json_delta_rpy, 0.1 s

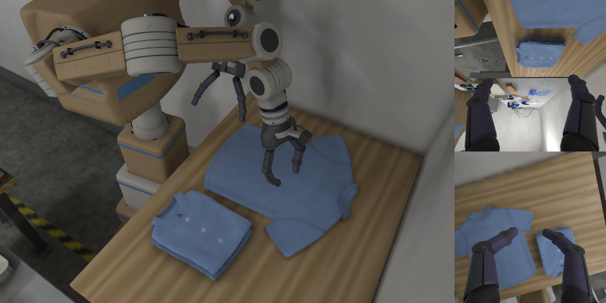R 536 -205 1099, 30 -16 -94, -47 -88 0, 41, tips 0 -29 146, 0 29 146. L 297 -54 1098, -5 -57 -82, 100 -9 0, 126, tips 0 75 146, 0 -74 147. Base. Camera 622 -723 1744, -28 61 -74, 92 39 -2

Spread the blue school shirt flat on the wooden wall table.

{"right": {"position": {"x": 0.4, "y": -0.1, "z": -9.4}}, "left": {"position": {"x": -0.3, "y": -0.3, "z": -9.1}}}
